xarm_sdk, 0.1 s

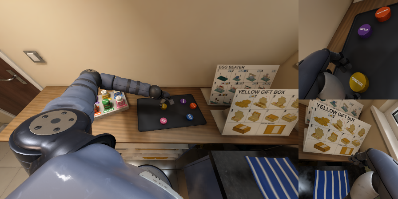R 379 -381 370, 0 0 -100, 100 0 0, 96, tips 15 -12 123, 21 106 124, 4 106 125, -13 107 122, -28 104 102. L 542 198 57, 0 0 -100, -99 11 0, 54, tips 15 -12 124, 24 -81 125, 6 -81 125, -10 -40 66, -22 -39 59. Base. Head 34 50. Camera 114 43 635, 53 35 -77, 55 -83 0
right.set_servo_cartesian([378.8, -380.7, 369.9, 180.0, 0.0, 90.0])
right.set_gripper_position(850)
right.move_thumb(14.9, -12.0, 123.1)
right.move_index(21.1, 105.6, 124.2)
right.move_middle(4.0, 106.3, 125.3)
right.move_ring(-12.5, 106.7, 121.6)
right.move_little(-28.2, 104.4, 102.2)
left.set_servo_cartesian([542.0, 197.8, 56.8, -179.7, -0.1, -96.4])
left.set_gripper_position(480)
left.move_thumb(15.1, -12.0, 124.3)
left.move_index(23.7, -81.2, 125.3)
left.move_middle(5.8, -81.4, 125.4)
left.move_ring(-9.8, -40.0, 66.2)
left.move_little(-21.6, -38.8, 59.4)
base.move(0.0, 0.0, 0.0)
head.move(33.5, 50.4)

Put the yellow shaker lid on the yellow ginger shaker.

right.set_servo_cartesian([378.7, -381.3, 369.7, 180.0, 0.0, 90.0])
left.set_servo_cartesian([542.4, 195.5, 50.7, -179.7, -0.1, -96.4])
left.move_thumb(15.0, -12.1, 124.3)
left.move_middle(5.9, -82.3, 125.4)
left.move_ring(-9.8, -40.0, 66.3)
left.move_little(-20.8, -39.4, 59.6)
